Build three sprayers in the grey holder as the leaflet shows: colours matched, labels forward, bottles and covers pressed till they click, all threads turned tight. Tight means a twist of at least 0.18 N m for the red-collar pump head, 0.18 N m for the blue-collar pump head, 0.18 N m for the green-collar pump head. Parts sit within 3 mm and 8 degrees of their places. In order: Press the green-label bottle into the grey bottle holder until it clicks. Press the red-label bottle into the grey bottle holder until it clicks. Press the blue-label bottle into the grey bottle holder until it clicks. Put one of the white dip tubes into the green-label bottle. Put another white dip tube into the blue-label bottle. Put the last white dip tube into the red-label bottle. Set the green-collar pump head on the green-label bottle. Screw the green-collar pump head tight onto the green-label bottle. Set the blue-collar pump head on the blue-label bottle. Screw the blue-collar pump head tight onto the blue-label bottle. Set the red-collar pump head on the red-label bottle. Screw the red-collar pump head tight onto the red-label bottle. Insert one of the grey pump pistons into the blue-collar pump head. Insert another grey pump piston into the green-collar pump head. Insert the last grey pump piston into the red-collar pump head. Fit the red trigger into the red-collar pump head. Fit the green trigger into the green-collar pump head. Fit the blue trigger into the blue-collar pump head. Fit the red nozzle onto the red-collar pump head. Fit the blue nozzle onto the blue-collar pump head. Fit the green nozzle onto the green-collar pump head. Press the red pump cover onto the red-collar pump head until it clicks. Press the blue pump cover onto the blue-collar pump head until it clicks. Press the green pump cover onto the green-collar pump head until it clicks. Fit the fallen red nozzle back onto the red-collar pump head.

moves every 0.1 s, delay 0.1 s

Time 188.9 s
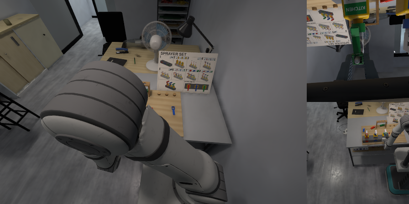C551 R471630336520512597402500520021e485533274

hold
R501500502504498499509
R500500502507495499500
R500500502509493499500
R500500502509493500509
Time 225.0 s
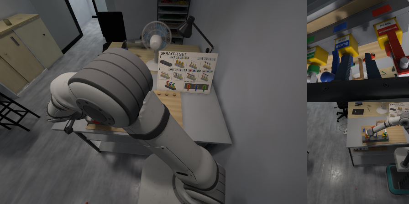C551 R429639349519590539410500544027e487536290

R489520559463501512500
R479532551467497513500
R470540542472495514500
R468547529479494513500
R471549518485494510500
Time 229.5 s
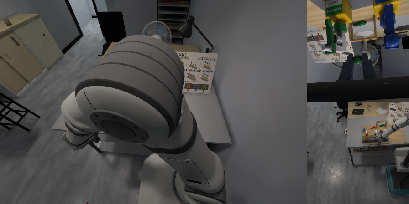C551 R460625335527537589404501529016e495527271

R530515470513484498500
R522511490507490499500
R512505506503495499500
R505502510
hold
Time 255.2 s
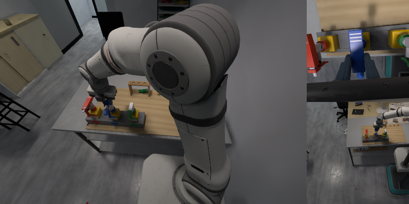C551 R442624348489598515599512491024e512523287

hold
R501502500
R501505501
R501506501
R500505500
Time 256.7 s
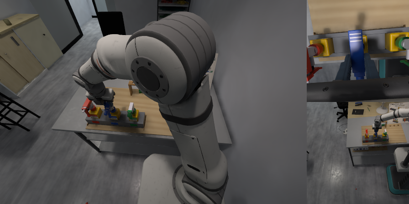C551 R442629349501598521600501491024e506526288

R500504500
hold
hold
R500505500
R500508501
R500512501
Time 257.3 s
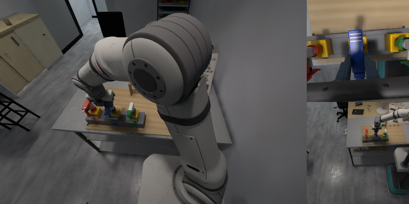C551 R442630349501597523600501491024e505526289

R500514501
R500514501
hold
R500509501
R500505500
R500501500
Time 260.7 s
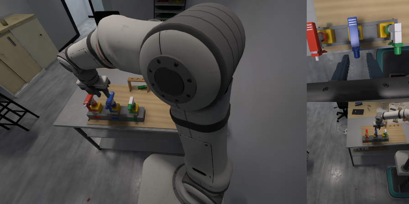C551 R442610348501598521600501491034e511522281

B443502463
B441502461
B442503460
B445503462
B450503464
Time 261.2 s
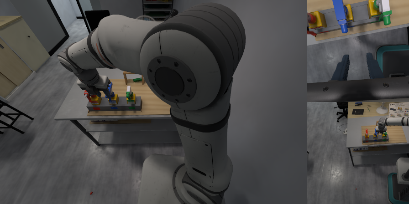C551 R442610349501598522600501491034e512522282

B456504469
B464504474
B473504483
R500500501 B482504492
B491505500
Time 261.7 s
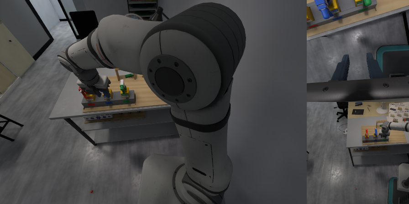C551 R442610349501598522600501491034e511522283

R499500500 B498505510
B501505526
R499501499 B501505546
B501505565
R499500499 B501506580
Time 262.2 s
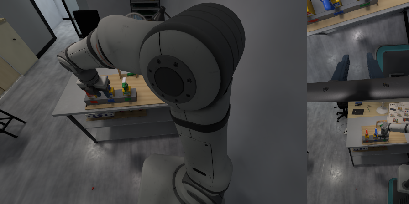C551 R442610348501598521600501491034e511522283

R498500500 B501506589
B501506593
B502507587
B501507574
R501500500 B500506555
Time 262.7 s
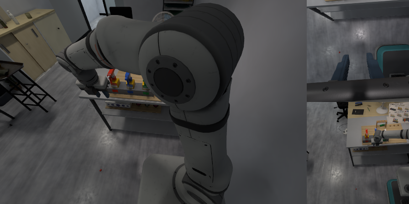C551 R441610348502598521600500491034e511522283

R502499499 B499507535
hold
R501500502
R502499500
hold
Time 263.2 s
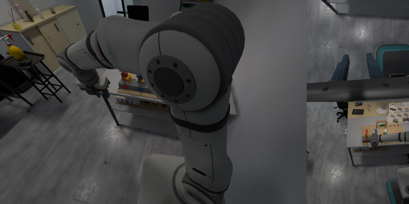C551 R441610348501598522600501491034e511522284

hold
hold
hold
hold
hold
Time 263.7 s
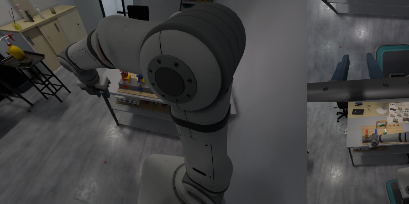C551 R442610348501598522600501491034e512522284

B502500500
B507500498
B516500496
B525500494
B533499489
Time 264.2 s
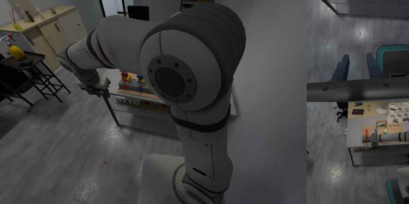C551 R442610348501598522600501491034e512522286

B540499486
B546498482
B551498478
B554497476
B555497476
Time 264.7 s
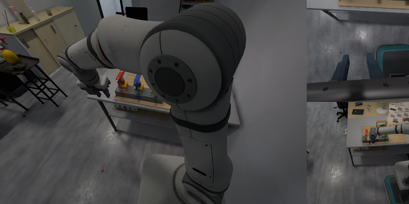C551 R442610348501598522600501491034e512522287

R500500500 B555496477
B553496479
B550496482
B546495485
B540495490
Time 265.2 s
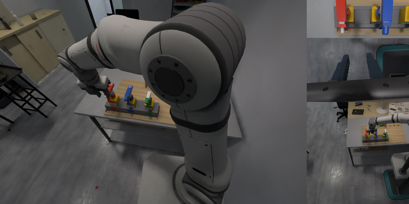C551 R442610348501598521600501491034e512522286

B533495495
B525495501
B517495506
hold
hold
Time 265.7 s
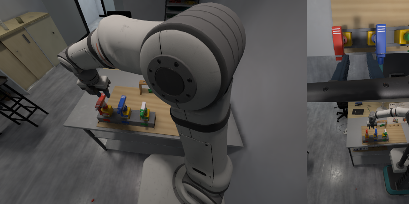C551 R442610348501598521600501491034e512522284

hold
hold
hold
hold
hold
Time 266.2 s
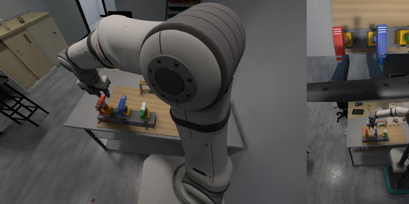C551 R442610348501598521600501491034e512522284

hold
hold
R505504509498500499500 B500500500
R511508520497501497509
R519515536494502496500
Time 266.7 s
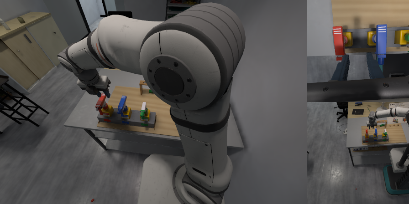C551 R443611351502598520600500491034e511523287

R525519547492502495522
R530523555491501495500
R532524558491501495521
R533524557491501496500
R533524557491500497516
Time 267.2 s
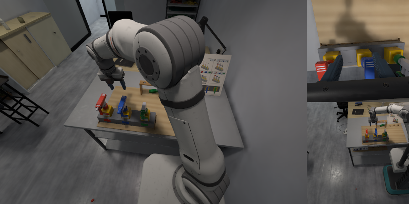C551 R457622375511599505599490489067e506533307

R533525557492500498500
R533525557493500499516
R533525557495501501500
R533526557496501502507
R533529555496500503500
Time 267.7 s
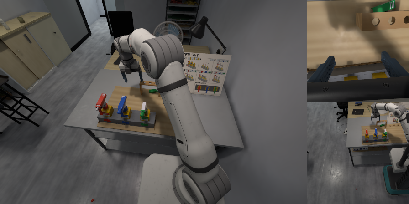C551 R474634404512599492599488490096e508552332

R535533551494499504500
R539539539491494504500
R543544525487490505500
R541545509484487505500
R536543497483487505500
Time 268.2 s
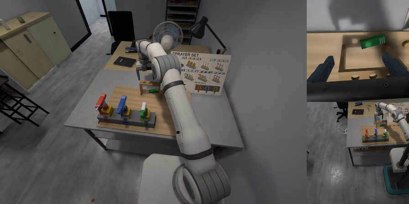C551 R494653424506597476600494501096e517579352

R524535491488490503500
R512525490494495502500
R504513493
hold
hold
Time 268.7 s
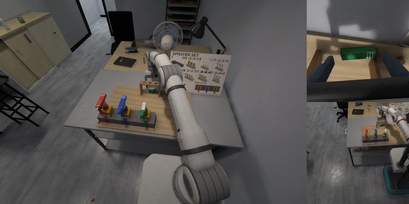C551 R503667421505593463599500513096e520587356

hold
R499499500
hold
R500503498
R501509495
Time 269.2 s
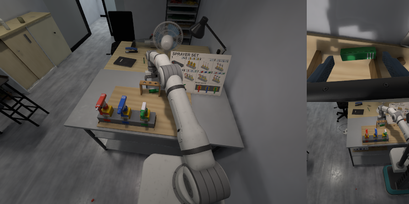C551 R502667421505593463599500513096e520587356

R501514493
R501516493
R501512494499500500500
hold
R500501499
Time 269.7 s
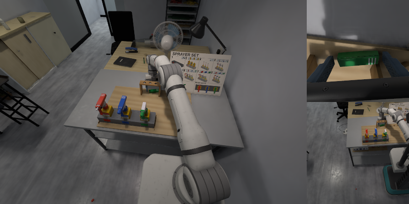C551 R503673418505592462599500513096e520586356

hold
R500500500500500500460
R500500500500500500460
R500500500500500500460
R500499499500500500460
R500499499500500500460
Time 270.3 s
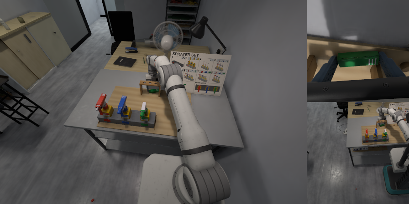C551 R503673418505592462599500513080e520586356

R500499500500500500490
R500500500500500500490
R500500500500500500490
hold
hold
hold
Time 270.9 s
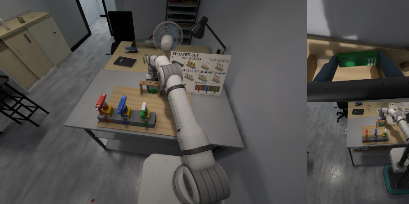C551 R503673418505592462599500513079e520586356

hold
R500495501
R501491502
R505488504501501500500
R512489505503502499500
R521488506504504498500
R530488505505505498500
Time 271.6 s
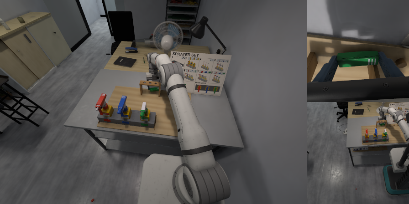C551 R506669420505593464599499511079e522582355

R542487503506505498500
R550486499507504499500
R551486489506501500500
R546487477504497501500
R530488461502491501500
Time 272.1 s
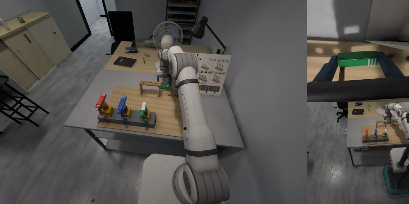C551 R528663418504596474600497505079e534565348

R511488449500487501500
R490490443498485500500
R475494442496485500500
R462503447494486499500
R456512453492489499500
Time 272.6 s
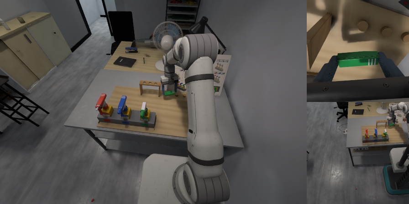C551 R527658392509596474596498528079e530546333

R457524465492492498500
R465532477493495499500
R478532488
R491525496
R499513499500500500500
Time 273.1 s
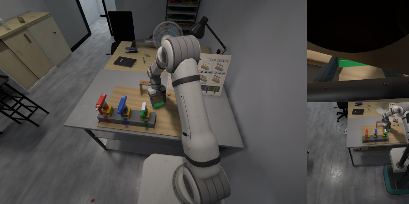C551 R511671379514593465593500538079e520552336

R500504500
hold
R500500500
R500500500500500500510
hold
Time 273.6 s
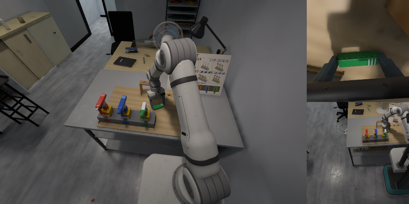C551 R510673379515593465593500538079e520553337

hold
hold
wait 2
R499493503
R498486504501502500490
R495484501504509499500
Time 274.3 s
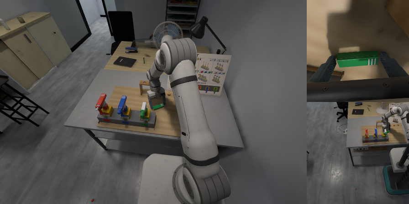C551 R510672379515593465593500538089e520552336

R494488495507518498477
R494494492510526497500
R495497493513533496460
R496497498515540496461
R498496503516545497460
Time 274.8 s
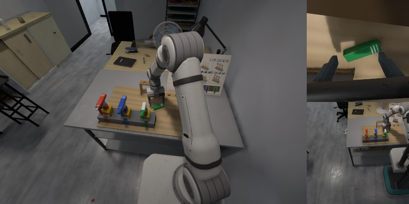C551 R507668377507597476600492497071e522543329

R500499503514548497468
R501502499512549498500
R501504497510548498500
R501504496508545499500
R500503498505535499500
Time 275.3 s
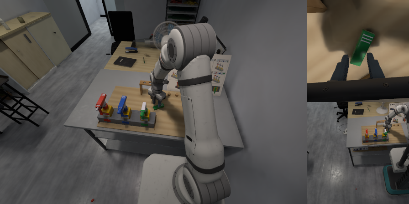C551 R507668377501600496563496423035e524538323

R500502499503523500500
R500501499502512500500
hold
hold
hold
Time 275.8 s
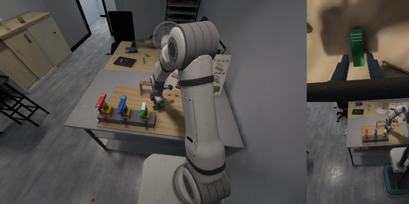C551 R508669377500600500538500407035e524537322

R500506500
R500512499
R499515499
R499513499
R500508499
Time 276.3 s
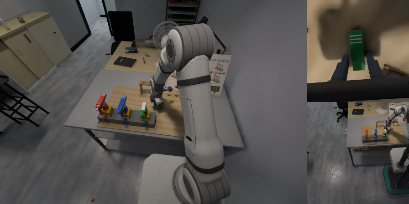C551 R507674377500600500538500407035e523540325

hold
hold
R500499500500499500465
hold
hold
hold
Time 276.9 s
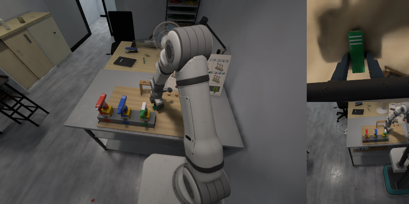C551 R507675376500600500539500408027e523540326

hold
hold
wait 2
R500490500
R499478498500498500500
R497463492500492501500
